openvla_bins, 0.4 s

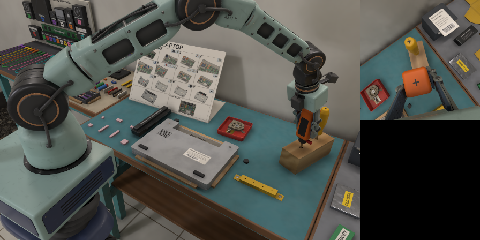R 410 25 940, 30 67 68, 55 46 -69, 41. Base. Camera 709, -2 -83 -56

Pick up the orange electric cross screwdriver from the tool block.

128 121 124 128 128 128 59 128 128 128
